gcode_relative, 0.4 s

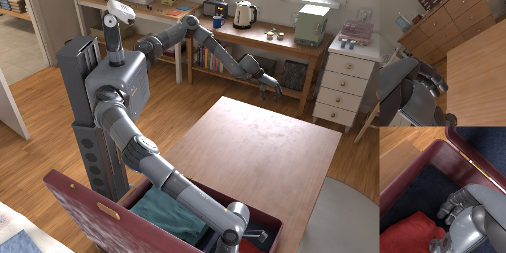R 584 -537 37, 9 26 -96, -36 -89 -28, 36, tips 17 20 124, 26 73 124, 6 73 124, -15 73 121. L 697 363 141, 13 0 -99, -99 4 -13, 41, tips 17 -18 124, 26 -75 124, 6 -75 124, -15 -75 121. Base. Camera 579 -1082 1054, -17 77 -62, 98 20 -2

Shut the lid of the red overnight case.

T1 G91 G1 X-0.2 Y-0.1 Z5.0 A-0.4 B0.1 C0.0 S36.1
T2 G91 G1 X0.0 Y0.0 Z0.0 A0.0 B0.0 C0.0 S40.9
